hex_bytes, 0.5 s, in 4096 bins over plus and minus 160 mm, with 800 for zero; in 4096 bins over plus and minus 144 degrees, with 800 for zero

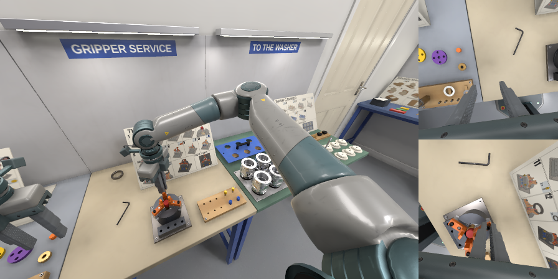R -185 480 350, 0 100 0, 15 0 99, 9. L -434 426 159, 0 100 0, 91 0 41, 54. Base. Camera 587, 0 57 82, 100 0 0

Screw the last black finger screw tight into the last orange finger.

7F57FB803804800B4CFFF800800800800800800939800800800
